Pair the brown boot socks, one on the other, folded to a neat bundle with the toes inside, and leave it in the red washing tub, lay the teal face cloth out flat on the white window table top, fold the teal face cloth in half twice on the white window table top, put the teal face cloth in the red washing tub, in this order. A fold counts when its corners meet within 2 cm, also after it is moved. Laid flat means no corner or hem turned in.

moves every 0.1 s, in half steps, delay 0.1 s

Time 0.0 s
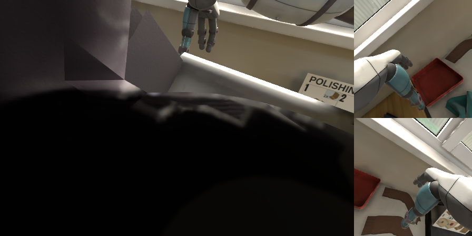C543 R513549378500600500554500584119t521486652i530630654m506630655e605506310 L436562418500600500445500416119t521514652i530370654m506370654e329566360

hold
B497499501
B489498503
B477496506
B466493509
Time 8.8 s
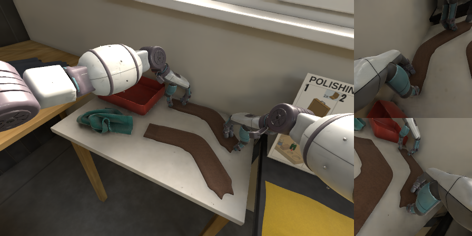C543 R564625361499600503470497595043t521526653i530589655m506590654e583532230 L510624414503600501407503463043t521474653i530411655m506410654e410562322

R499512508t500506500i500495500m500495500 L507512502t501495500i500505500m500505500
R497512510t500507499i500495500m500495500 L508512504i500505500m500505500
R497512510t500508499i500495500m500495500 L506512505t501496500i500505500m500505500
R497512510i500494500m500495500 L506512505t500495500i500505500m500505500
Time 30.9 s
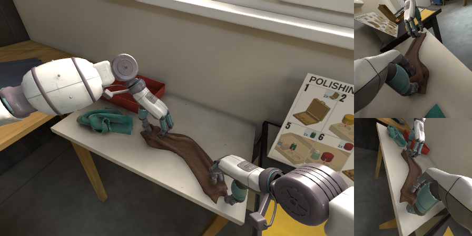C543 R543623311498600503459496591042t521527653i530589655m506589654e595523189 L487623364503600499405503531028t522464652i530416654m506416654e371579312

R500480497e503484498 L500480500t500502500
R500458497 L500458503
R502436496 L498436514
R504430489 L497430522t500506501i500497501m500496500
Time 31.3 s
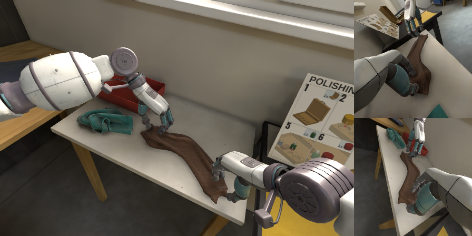C543 R543617311498600503460496591042t521527653i530589655m506589654e596520188 L487617365503600500405503531029t521466652i530416654m506416654e371577313

R506438488 L498438527t500507501i500495501m500494500
R504460489 L497458522
R504482495 L498482514t500503500i500498500
R502492499 L501494507
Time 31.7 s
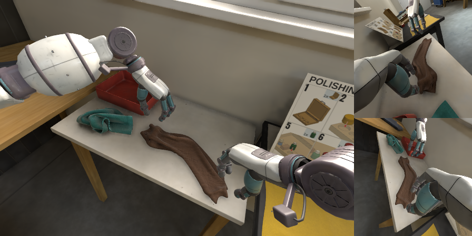C543 R544606308498600503460496591042t521527653i530589655m506589654e597516183 L487606370503600500405503531041t521472653i530411655m506411654e372572318

L501500502
R500500500
hold
hold
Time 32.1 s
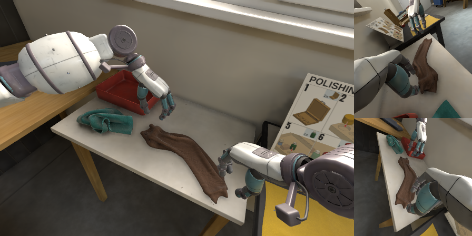C543 R544605308498600503459496591042t521527653i530589655m506589654e597515182 L487605370503600499405503531042t521473653i530411655m506410654e372572318

R493512513500498500500t500498500i500503500m500503500
R485524527500494500500t500497500
R477536538499492498500e494518555
R474544545499492498500e492522562
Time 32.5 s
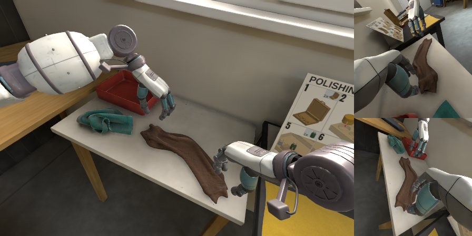C543 R542609312498600503457497590047t521525653i530591655m506592654e596517186 L487605370503600500405503531042t521473653i530411655m506410654e372572318

R476550541500494500500e490526556
R484552528500496500500
R493542513
R497534502
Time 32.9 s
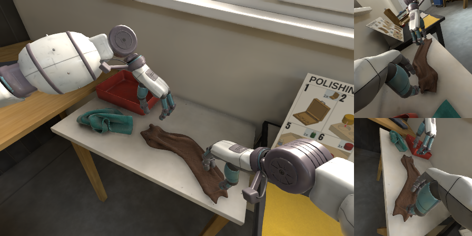C543 R537619320499600502453498588048t521524653i530592655m506592654e594522198 L487606371503600499405503531042t521473653i530411655m506410654e372572318

R499520498
hold
hold
hold
hold
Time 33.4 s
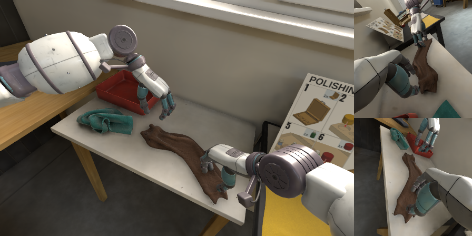C543 R537623319499600502453497588048t521524653i530592655m506592654e594525199 L487605370503600499405503531042t521473653i530411655m506410654e372572318

R500502500
R500504500
R500508500
R500508500
R500508500
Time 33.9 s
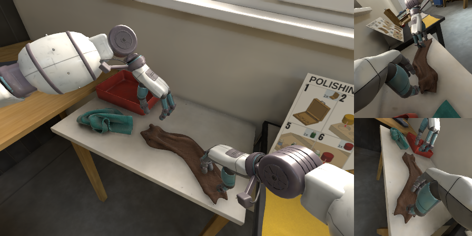C543 R537623319499600502453497588048t521524653i530592655m506592654e593525200 L487605370503600499405503531042t521473653i530411655m506410654e372572318

R500508500
R500510500
R500510500
hold
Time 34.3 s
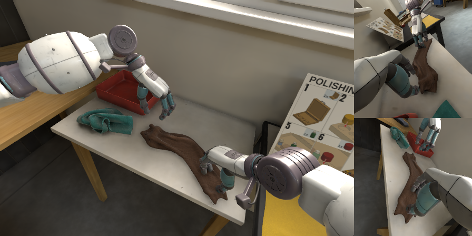C543 R537625320499600503453497588048t521524653i530592655m506592654e593526200 L487605370503600499405503531042t521473653i530411655m506410654e372572318

Ri500501500
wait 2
Ri500502500
R500510500t500504500i500496500m500497501
R500510503t500506500i500495500m500496500
R498510504i500495500m500495500
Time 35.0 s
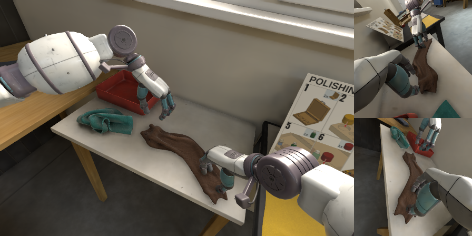C543 R537625320499600502453497588046t521524653i530590655m506590655e593526200 L487605370503600499405503531042t521473653i530411655m506410654e372572318

R498510504t500505500i500495500m500495500
R499510506t500505500i500495500m500495500
R499510506t501505500i500495500m500495500
R498510504t501506500i500494500m500495500
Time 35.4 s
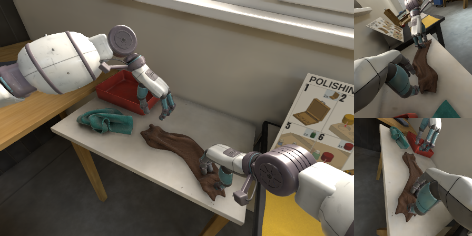C543 R536625321499600502453497588036t521528654i530584655m506584654e593526201 L487605370503600499405503531042t521473653i530411655m506410654e372572318

R498510504t500506500i500494500m500495500
R498510507t500506500i500494500m500495500
R498510507t500506500i500494500m500495500
R499510506t500507500i500494500m500495500
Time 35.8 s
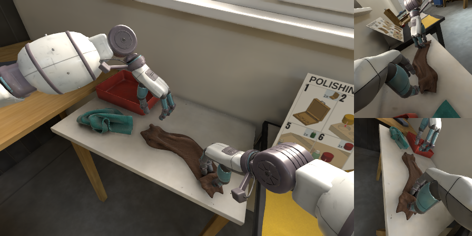C543 R536625322499600502453497588024t521533654i530577655m506578654e593527203 L487605370503600500405503531042t521473653i530411655m506410654e372572318

R498510504t501507499i500494499m500495500
R498510504t501508499i500493499m500495500
R498510504i500494500m500495500
R499510506t500505500m500495500
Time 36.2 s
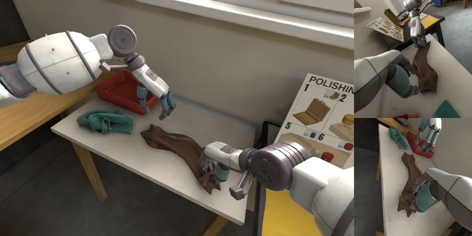C543 R535625324499600502453497588011t521540653i530570654m506572654e592527204 L487605370503600499405503531042t521473653i530411655m506410654e372572318

R499510506t500505500i500495500m500495500
R500510503t500506500i500495500m500495500
Rt500501500i500495500m500495500
Rt500501499i500495499m500494500
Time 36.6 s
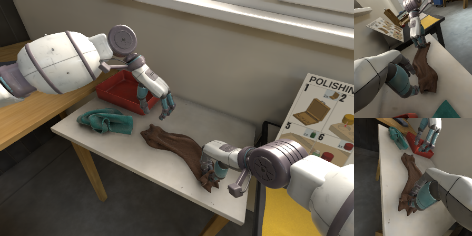C543 R535625325499600503453497588003t521542654i530565655m506567655e592527205 L487605370503600500405503531042t521473653i530411655m506410654e372572318

Rt500505498i500497499m500499499
Rt501517496i499492497m501497498
Rt502528491i499485494m501494496
R498502501499498498500t504535486i499479490m501490495
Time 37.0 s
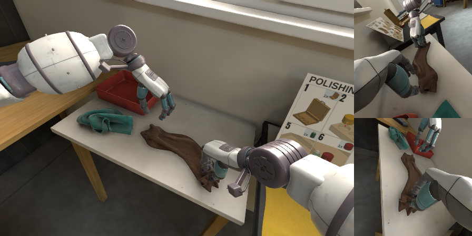C543 R534625325499600503453497588001t521543654i530563655m506565654e592527205 L487605370503600499405503531042t521473653i530411655m506410654e372572318

R495486509492494496500
R487466523487488493500
R477448536481484489500t504533487
R468450547477484487500e481468590
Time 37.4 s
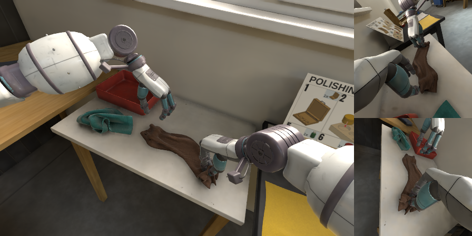C543 R533620327503600496448505585000t521545653i529564655m506563654e592526209 L487605370503600500405503531042t521473653i530411655m506410654e372572318

R461458558477484487500e471472606
R456472564479484489500i500477490e458482613
R454486568477482490500
R456498564475482491500
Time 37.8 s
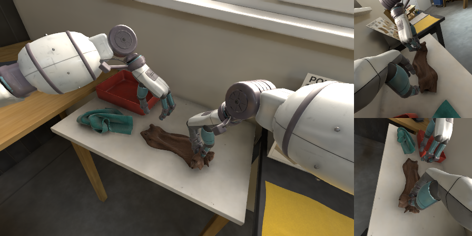C543 R525612339513597481439523576000t521545654i529564655m506563654e586520231 L487605370503600500405503531042t521473653i530411655m506410654e372572318

R460510556475484491500
R470518543482484493500
R481522527488486497500
R491518515494492499500
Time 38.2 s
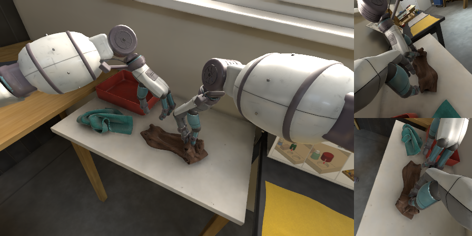C543 R518614349521592468432537563000t521545654i530564655m506563654e572522253 L487606371503600499405503531042t521473653i530411655m506410654e372572318

hold
Rm501491496
hold
R500502500500498500500
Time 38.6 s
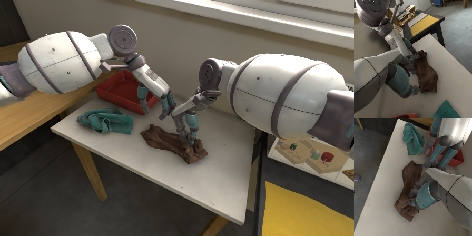C543 R517616351522592467430538561000t521545654i530564655m507563654e569523256 L487605370503600500405503531042t521473653i530411655m506410654e372572318

R500502500t504533486m500491495
hold
hold
Rt504530488i499480491m500493496
Rt502514494i500495497m500504499
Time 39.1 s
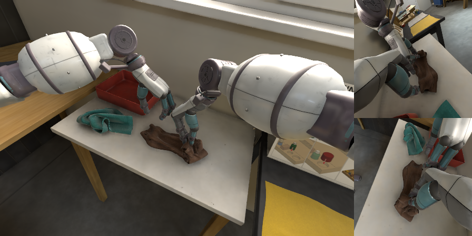C543 R517616351522592467430538560000t521545654i530564655m506563654e569523256 L487605370503600499405503531042t521473653i530411655m506410654e372572318

Rt501494499i501513501m500513500
Rt501485500i501519500m500519501
Rt500482501i500520500m500518501
Rt500489501i500512499
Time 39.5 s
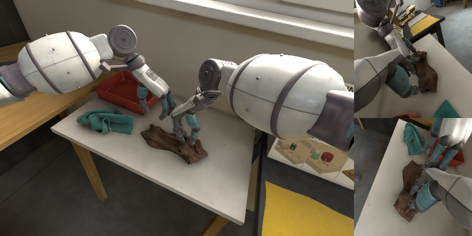C543 R517616351522592467430538560022t522537653i530579655m506579654e569523256 L487605370503600499405503531042t521473653i530411655m506410654e372572318

Rt500497500i500504499m500504500
hold
R502490499i500499500
R505472496500502500500e511480494
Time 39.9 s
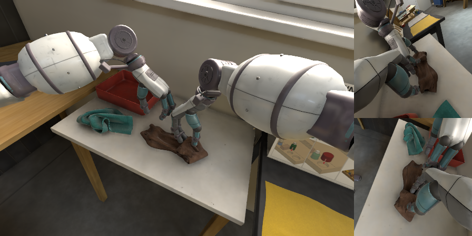C543 R517616350522592467430538560035t521530653i530586654m506586654e569523256 L487605370503600499405503531042t521473653i530411655m506410654e372572318

R516456488504506502500e526470478
R532446470506512505500
R547448453511520507500
R554460443515526509500
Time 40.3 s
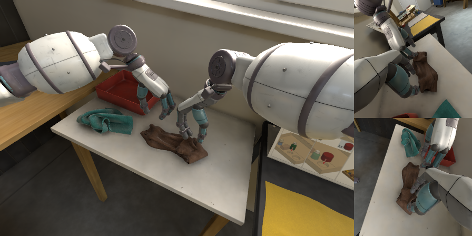C543 R521606347518593469433535566035t521530653i530585655m506586654e575518250 L487605371503600499405503531042t521473653i530411655m506410654e372571318

R556472442516528508500
R556476442516530508500e555484392
R554476443516530508500e548480389
R555476440516528505500
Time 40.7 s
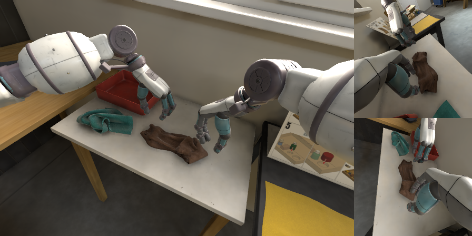C543 R533600334507597479448522583035t521530653i530585655m506586654e588515227 L487606370503600499405503531042t521473653i530411655m506410654e372572318

R555476440518528504500
R552478440518528504500
R550478444517528502500
R545480450516526501500
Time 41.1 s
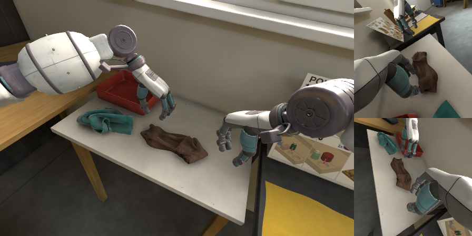C543 R544594322501600491466508594035t521530653i530585655m506586654e596512203 L487605370503600499405503531042t521473653i530411655m506410654e372572318

R537484459513520500500
R527488469507514499500
R518494481504510499500
Re502492486
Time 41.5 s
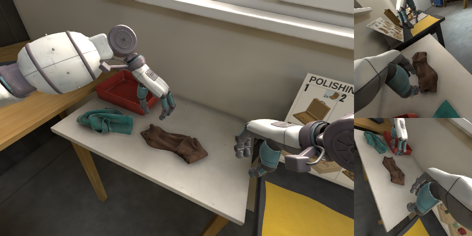C543 R551591314500600499480500598035t521530653i530585655m506586654e597510185 L487605370503600499405503531042t521473653i530411655m506410654e372572318

hold
hold
R500500500
hold
L500502497t500501500i500499500m500499500
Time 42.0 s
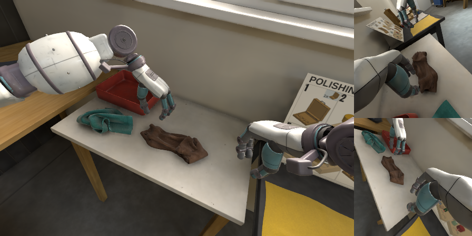C543 R552591314500600500481500598035t521530653i530585655m506586654e598509184 L487606370503600499405503531042t521473653i530411655m506410654e372572318

L500516487499506498500t500502500i500498500m500498500
L500536474497512500500
L503554468498514501500t500502500
L503562468500514500500
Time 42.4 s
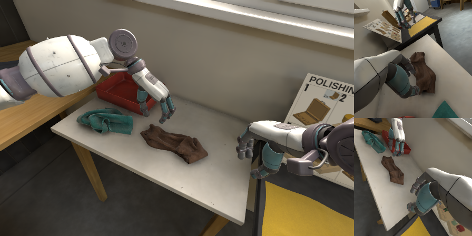C543 R552591314500600500481500598035t521530653i530585655m506586654e598509184 L487609368504600498406504535045t521474653i530409655m506409654e372573317

L501556479
L499544493
L499526498
L500510500500502500500
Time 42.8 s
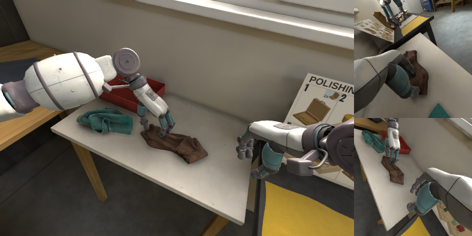C543 R552591314500600500481500598035t521530653i530585655m506586654e598509184 L487621363503600498409504541046t521475653i530409655m506408654e373577314

hold
L500498500
hold
hold
L500504500
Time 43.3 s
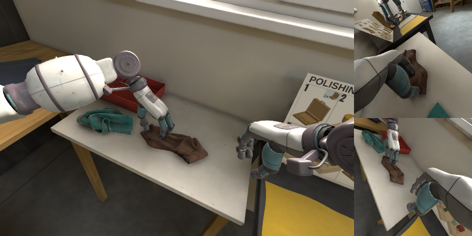C543 R552591314500600500481500598035t521530653i530585655m506586654e598509184 L487622363503600498409504541046t521475653i530409655m506408654e373577313

L500506500
L500508500
L500508500
L502510499
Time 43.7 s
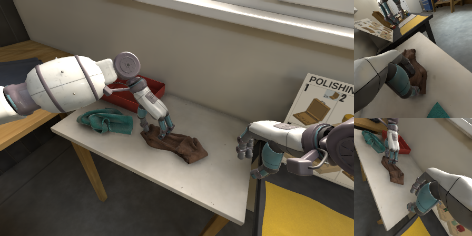C543 R552591314500600500481500598035t521530653i530585655m506586654e598509184 L487623363503600498409504541046t521475653i530409655m506408654e373578313

L502510499
L500510500
L500510500
hold
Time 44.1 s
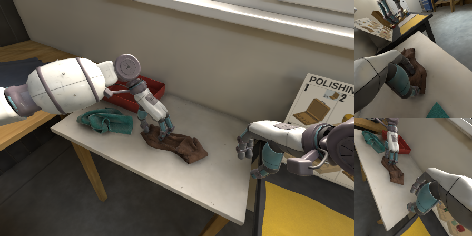C543 R552591314500600500481500598035t521530653i530585655m506586654e598509184 L487624363504600498409504541046t521475653i530409655m506409654e374578313

hold
Lt501500501
Li500499500
Lt501499501i500502500m500501501
L502510499t500496500i500505500m500504500
L505510496t500494500i500505500m500505500
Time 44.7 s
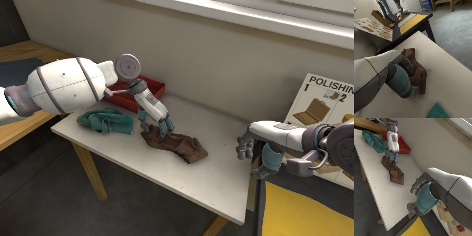C543 R552591313500600500481500598035t521530653i530585655m506586654e598509184 L487624363503600498409504541045t521475654i530409655m506409654e374578313

L508510497i500506500m500505500
L508510497t500494500i500506500m500505500
L508510497t500494500i500506500m500505500
L508510497t500494500i500506500m500505500
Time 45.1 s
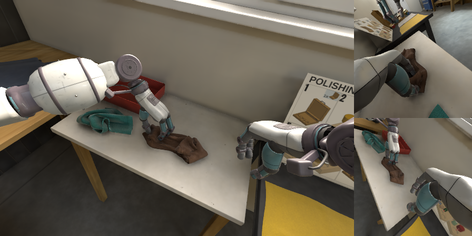C543 R552591313500600500481500598035t521530653i530585655m506586654e598509184 L489624362503600498409504541035t521471654i530416655m506415654e375578313

L506510495t501494500i500506500m500505500
L506510495t501494499i500506499m500505500
L508510497t501493499i500507499m500505500
L506510498i500506500m500505500
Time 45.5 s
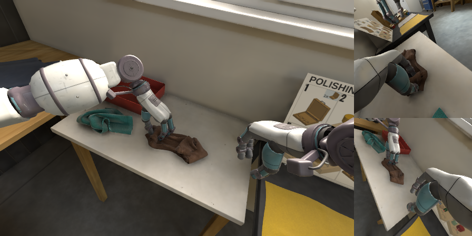C543 R552591313500600500481500598035t521530653i530585655m506586654e598509184 L490624362503600498409504541022t521465654i530423655m506421654e376578313

L505510496t500496500m500504500
L505510496t500496500i500505500m500504500
L505510496t500496500i500506500m500504500
L505510496t500495500i500505500m500504501
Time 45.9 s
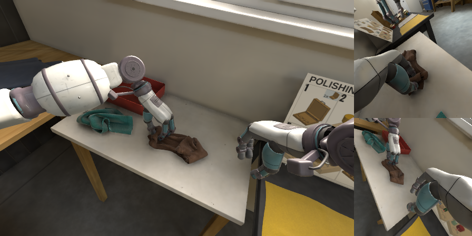C543 R552591313500600500481500598035t521530653i530585655m506586654e598509184 L492624361504600498409504541012t521461653i530429655m506428654e377578313

L503510498t500494500i500506500m500504501
Lt500498499i500506499m500505500
Li500507499m500506500
Li500502499m500506499
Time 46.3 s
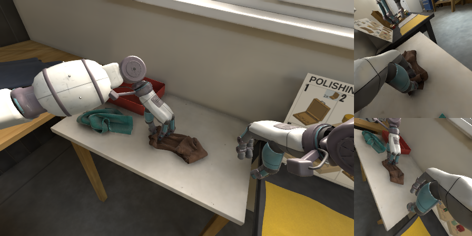C543 R552591313500600500481500598035t521530653i530585655m506586654e598509184 L492624361504600498409504541007t521461654i530434655m506432655e377578313

Lm500506499
L499508498t501486497i499508497m500503498
L505492496502502506500t502475492i499516494m501506496
L512470493505504509500t504466487i499522490m501508494
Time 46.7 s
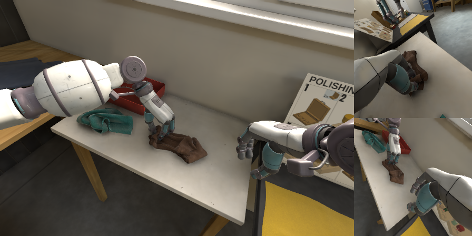C543 R552591313500600500481500598035t521530653i530585655m506586654e598509184 L493624360504600498409504541005t521462654i530436655m505437655e377579313

L527446486505506514500m501509495
L541434478508510517500
L555434470509510518500
L564446465507508519500t505467488
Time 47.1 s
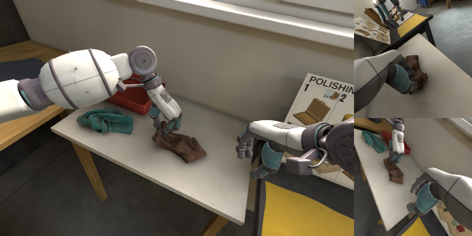C543 R552591314500600500481500598035t521530653i530585655m506586654e598509184 L497615358495600503411494546002t520459653i527436655m506436654e383574317

L572460462506510518500i501522490m501510495
L575472460506510518500
L578486457506508518500
L581498455507508519500
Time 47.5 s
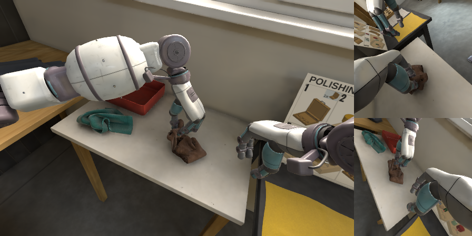C543 R552591314500600500481500598035t521530653i530585655m506586654e598509184 L511605350481598509417479551002t521459653i531436655m506436654e400566321

L575514457507512519500i497522490
L569528462506512518500
L549534472503510513500
L529530482501508507500
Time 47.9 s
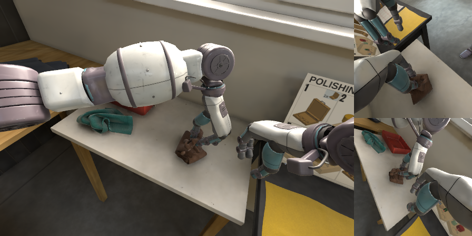C543 R552591314500600500481500598035t521530653i530585655m506586654e598509184 L527608341468593516425465556002t521459654i530437655m506436654e421561319

L511520494t504466487i498522490
hold
Lm500511495
hold
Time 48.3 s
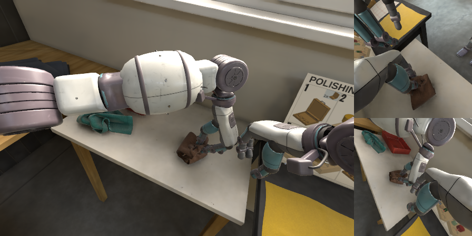C543 R552591314500600500481500598035t521530653i530585655m506586654e598509184 L531612339465592517428462558002t522459654i531437655m506436654e427560317

Li497522490
Li497523490
hold
Lt504465487
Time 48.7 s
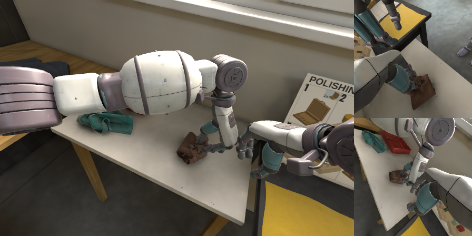C543 R552591314500600500481500598035t521530653i530585655m506586654e598509184 L531612339466592517428462558001t521460654i531438655m505437654e427560317

Lm502510495
hold
Lt503470490i498514494m501504497
Lt500499500i499484503m499479503
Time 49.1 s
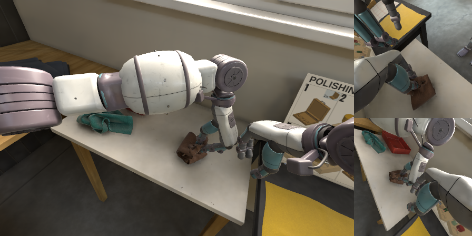C543 R552591314500600500481500598035t521530653i530585655m506586654e598509184 L531612339466592517428462558002t521460654i531439655m506438655e427560317

Lt500534501i500456504m499451502
Lt501544500i499446500m500450500
Lt500541498i499460497
Li499479495m501484497
